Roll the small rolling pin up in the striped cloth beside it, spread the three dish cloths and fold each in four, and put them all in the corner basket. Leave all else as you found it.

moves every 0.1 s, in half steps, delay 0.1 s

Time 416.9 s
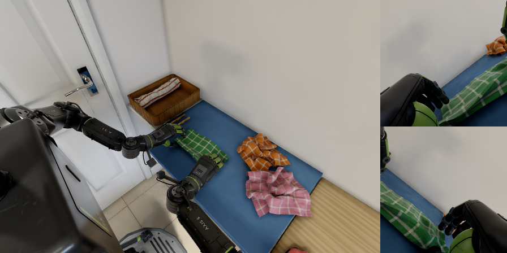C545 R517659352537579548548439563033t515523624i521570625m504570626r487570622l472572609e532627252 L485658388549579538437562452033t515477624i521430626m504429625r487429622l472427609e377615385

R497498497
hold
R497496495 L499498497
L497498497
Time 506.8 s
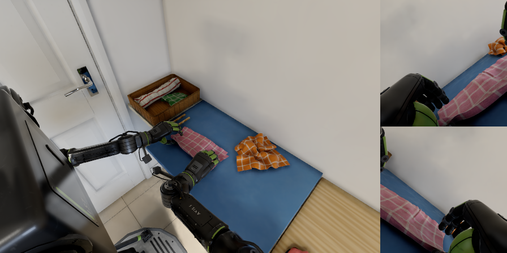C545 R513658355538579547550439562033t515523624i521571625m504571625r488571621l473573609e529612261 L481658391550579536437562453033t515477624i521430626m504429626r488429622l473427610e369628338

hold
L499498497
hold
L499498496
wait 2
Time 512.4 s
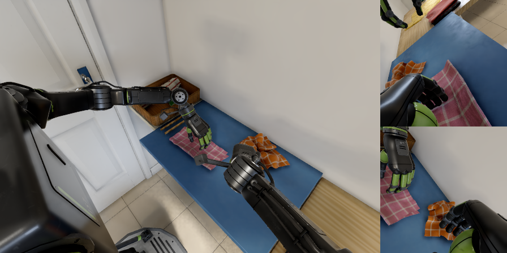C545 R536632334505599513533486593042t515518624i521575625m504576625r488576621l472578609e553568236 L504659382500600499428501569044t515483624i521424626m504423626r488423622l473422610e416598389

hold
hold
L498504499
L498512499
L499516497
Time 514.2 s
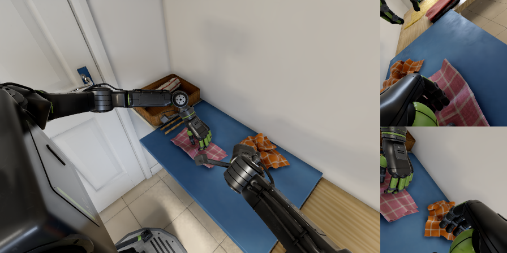C545 R536632334505599513533486593042t515518624i521575625m504576625r488576621l472578609e553568236 L504662382501600499428501569027t515476624i521434626m504435625r488435622l473429610e417600387

Lt500495500i500506500m500505500r500505500l500505500
Lt500495500i500506500m500505500r500505500l500506500
Lt500495500i500506500m500505500r500505500l500506500
Lt500495500i500506500m500505500r500505500l500506500
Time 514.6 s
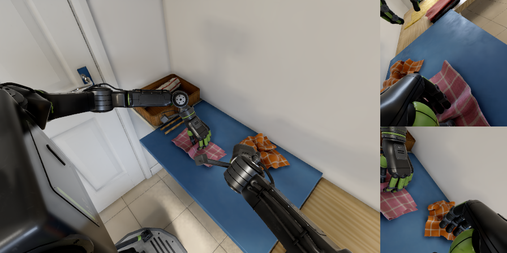C545 R536632334505599513533486593042t515518624i521575625m504576625r488576621l472578609e553568236 L504662382501600499428501569015t515471624i521441626m504441625r488441622l473436610e417600387

Lt500494500i500506500m500505500r500505500l500506500
Lt500494500i500507500m500506500r500505500l500506500
Lt500493500i500508499m500506500r500505500l500506500
Lt500492499i500508498m500506499r500506500l500506499
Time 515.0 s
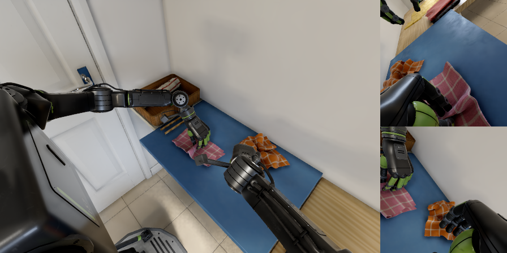C545 R536632334505599513533486593042t515518624i521575625m504576625r488576621l472578609e553568236 L505661382501600499428501569006t515468625i521446626m504447626r488447622l473444610e417600387

Lt501495499i500504499m500502499l500507499
L494508500t501486496i499507498m501505498
Lt502478493i499511496m501507497
Lt503473490i498514494m501508496
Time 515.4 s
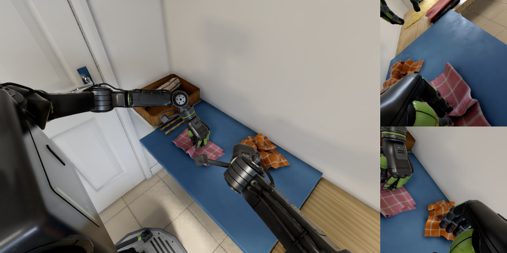C545 R536632334505599513533486593042t515518624i521575625m504576625r488576621l472578609e553568236 L505661382501600500428501569002t515466625i521449626m504448626r487452622l473451609e417600387

hold
hold
hold
hold
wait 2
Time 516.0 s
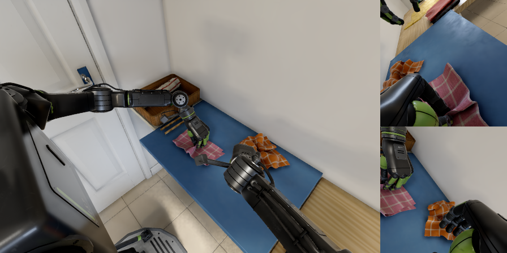C545 R536632334505599513533486593042t515518624i521575625m504576625r488576621l472578609e553568236 L504661381501600499428501569000t514464625i517449626m504449626r487452622l473451609e417600387

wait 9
L495500503
L495492503
L496482501i503515494
L498470499
L498466499
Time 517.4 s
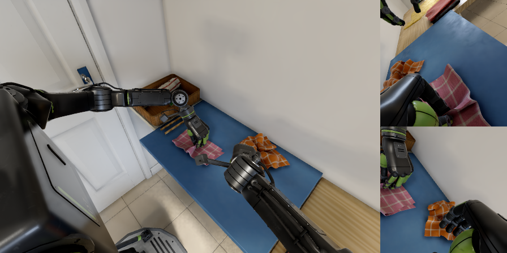C545 R536632334505599513533486593042t515518624i521575625m504576625r488576621l472578609e553568236 L504659382501600500428501569000t515463625i521449626m505449626r487452622l473451609e416599388

L496466499
L498470499
L498472499m500508497
L499478497
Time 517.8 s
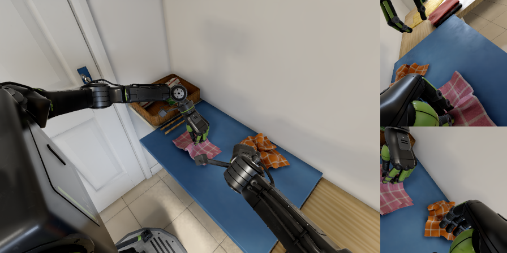C545 R536632334505599513533486593042t515518624i521575625m504576625r488576621l472578609e553568236 L504653382501600500428501569000t517464625i524449626m505449626r488453622l473451609e415596390

L499484497m500508496
L498490499t501475490
L498494499
hold
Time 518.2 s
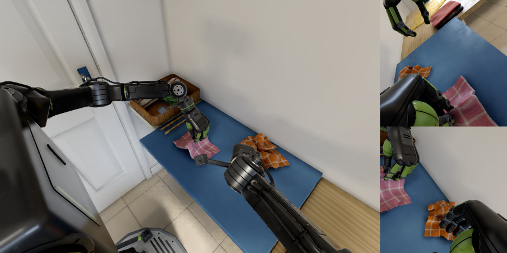C545 R536632334505599513533486593042t515518624i521575625m504576625r488576621l472578609e553568236 L504650382501600500428501569000t517464625i524449626m504450626r488453622l473451609e415596390

hold
L498486499503498503500
L495474503508498507500
L492462504511498512500
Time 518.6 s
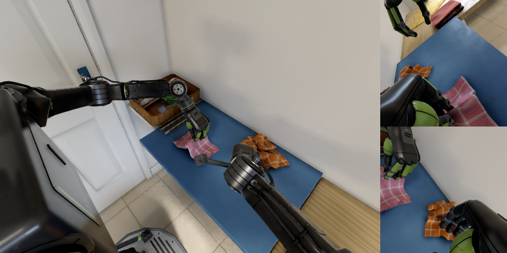C545 R536632334505599513533486593042t515518624i521575625m504576625r488576621l472578609e553568236 L504648382499600501427498569000t517464625i524449626m503450626r488453622l473451609e415595391

L489456503514496515500e513462517
L490448505516496516500
L489450507515496518500
L484462510515496519500
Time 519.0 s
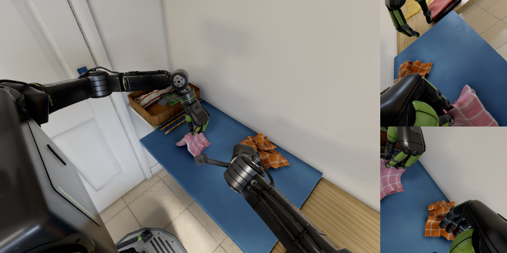C545 R536632334505599513533486593042t515518624i521575625m504576625r488576621l472578609e553568236 L501638384486598513427481566000t517464625i524449626m503450626r488453622l473451609e417586394

L478476516517496520500
L476482517517496518500
L476486515515498518500
L481488513512498514500
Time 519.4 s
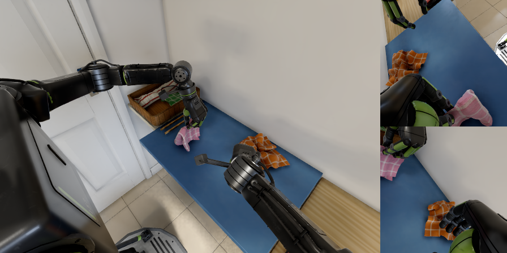C545 R536632334505599513533486593042t515518624i521575625m504576625r488576621l472578609e553568236 L496634388473593523429464560000t517463625i524449626m503450626r488453622l473451609e420581396

L486490510509498511500
L492494506
hold
hold
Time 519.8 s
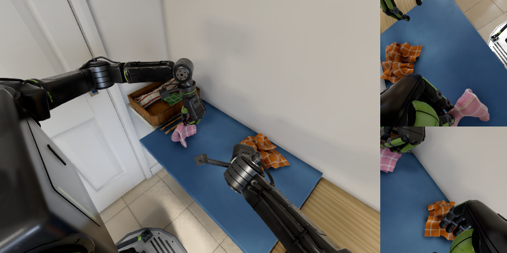C545 R536632334505599513533486593042t515518624i521575625m504576625r488576621l472578609e553568236 L494633390468591527430458558000t517463625i524449626m503450626r488453622l473451609e421580396

hold
hold
hold
hold
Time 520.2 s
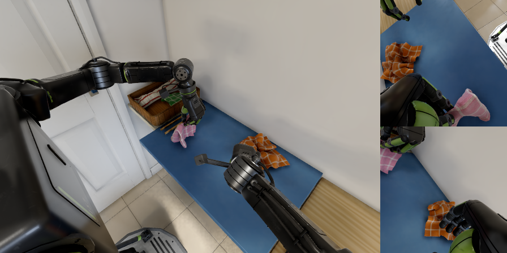C545 R536632334505599513533486593042t515518624i521575625m504576625r488576621l472578609e553568236 L494633390468591527430458558000t517463625i524449626m503450626r488453622l473451609e421580396

hold
hold
hold
hold
R501496496 L502504494502500501500
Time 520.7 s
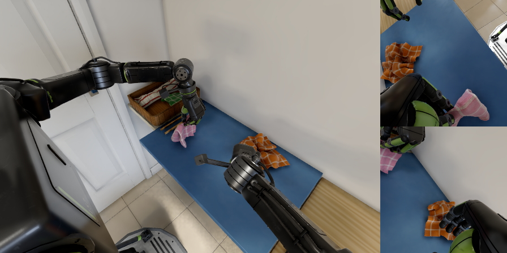C545 R536632334505599513533486593042t515518624i521575625m504576625r488576621l472578609e553568236 L494633390468591527430458558000t517463625i524449626m503450626r488453622l473451609e421580396

R504496493 L506512487502502501500
R507496490 L511520480501504503500
R508496488 L514524477503504503500
R509494486 L516524478503504503500
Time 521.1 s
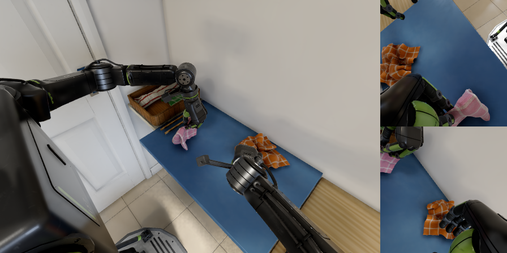C545 R537632333505599513533486593042t515518624i521575625m504576625r488576621l472578609e553568235 L496636387467590528432456559000t517463625i524449626m503450626r488453622l473451609e423581395

R508494488 L516524476504504501500
R508496488 L519520474502504501500
R507496490 L519518473
R507496490 L519518473502502501500
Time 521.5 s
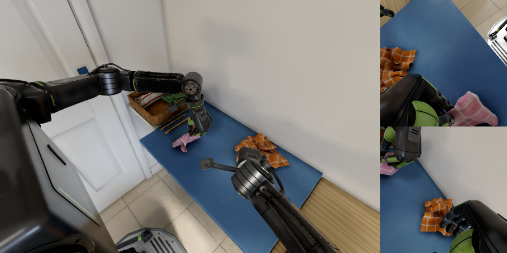C545 R540631330505599513533486593042t515518624i521575625m504576625r488576621l472578609e553567231 L501642381466589531434454560000t517463625i524449626m503450626r488453622l473451609e429584391

R507496490 L519518474502504501500
R507496490 L519518473
R506494489 L519518474500502500500
R506496489 L519520474
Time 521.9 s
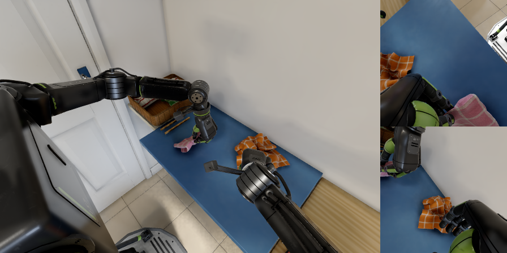C545 R542631328505599513533486593042t515518624i521575625m504576625r488576621l472578609e553566229 L505646376466589532436454561000t517463625i524449626m503450626r488453622l473451609e433586389

R506496489 L518520476
R507496490 L518522476
R507496490 L518522476
R507496490 L518522476
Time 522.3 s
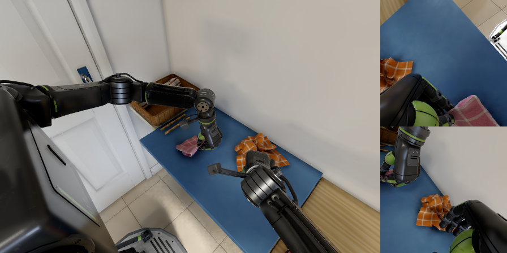C545 R544630326505599513533486593042t515518624i521575625m504576625r488576621l472578609e552565225 L510651371466588532436453561000t517463625i524449626m503450626r488453622l473451609e440589384

R506496489 L516520476
R506496489 L516520478
R505496491 L512518481
R504496493 L509514486
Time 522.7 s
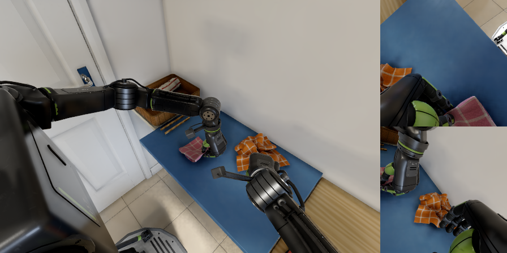C545 R546630324505599513533486593042t515518624i521575625m504576625r488576621l472578609e552565223 L514656366466588532436453561000t517463625i524449626m503450626r488453622l473451609e444592380

R501496496 L506510489
R499496497 L502504494
hold
hold
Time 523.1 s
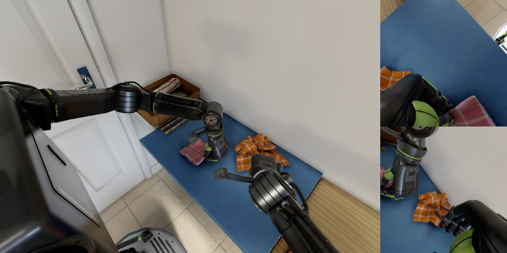C545 R546630323505599513533486593042t515518624i521575625m504576625r488576621l472578609e551564222 L515658365466588532436453561000t517463625i524449626m503450626r488453622l473451609e445592378

hold
hold
hold
R497498501 L498498499
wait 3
L491480508e496486511
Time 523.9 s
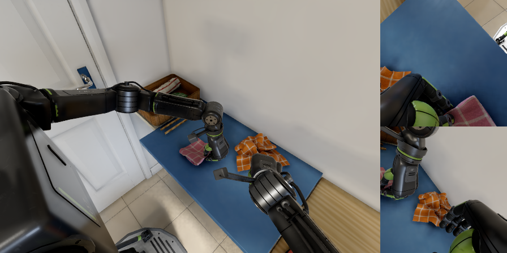C545 R546630323505599513533486593042t515518624i521575625m504576625r488576621l472578609e551564222 L515658364466589532436453561000t517463625i524449626m503450626r488453622l473451609e445592378

L484462516499498497500
L479444525497496495500
L474434529494494494500
L472430535494486494500
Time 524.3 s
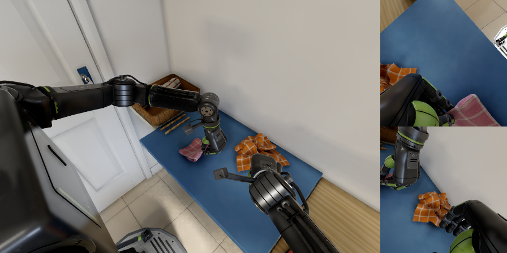C545 R546630323505599513533486593042t515518624i521575625m504576625r488576621l472578609e551564222 L513649368468590530434456561000t517463625i524449626m503450626r488453622l473451609e442589383

L469434538494480494500
L468434540496474492500
L468436542496470492500
L467436544494470492500
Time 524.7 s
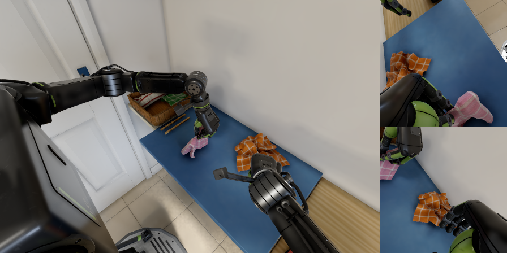C545 R546630323505599513533486593042t515518624i521575625m504576625r488576621l472578609e551564222 L506634377469593520421463549000t517463625i524449626m503450626r488453622l473451609e429583392

L467438544494470492500
L466444546496470492500
L464452547497470495500e450476520
L459468550497468497500e448478517
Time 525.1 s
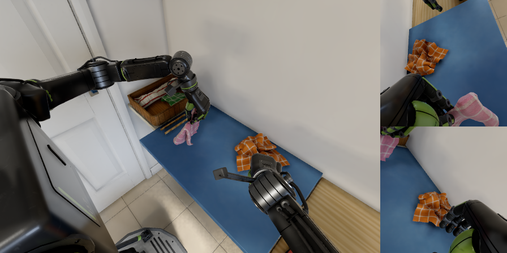C545 R546630323505599513533486593042t515518624i521575625m504576625r488576621l472578609e551564222 L499622387471595511410469531000t517463625i524449626m503450626r488453622l473451609e417579397

L458480554499468497500
L455486555501468498500
L455488555501468498500
L455488555501468498500
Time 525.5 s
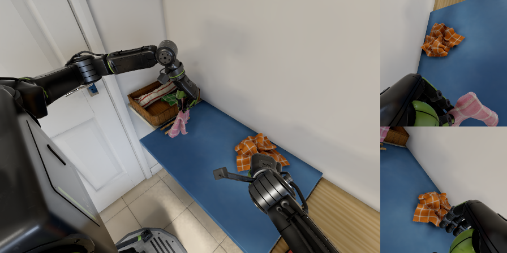C545 R546630323505599513533486593042t515518624i521575625m504576625r488576621l472578609e551564222 L489619399471596503405471508000t517463625i524449626m503450626r488453622l473451609e406576399

L455486555501470498500
L455486555501470496500
R498498499 L455486555501468496500
L453488554501468498500
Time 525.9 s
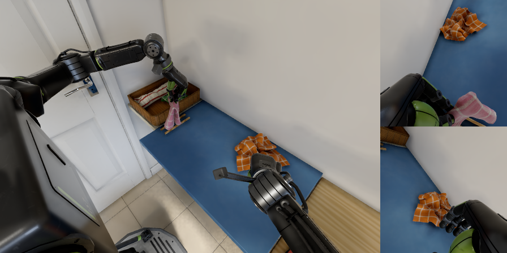C545 R546630323505599513533486593042t515518624i521575625m504576625r488576621l472578609e551564222 L480616410474596497405474486000t517463625i524449626m503450626r488453622l473451609e396574400

L453490556501470498500
L448496557500470500500
L446500556500472500500
L446502558500472500500
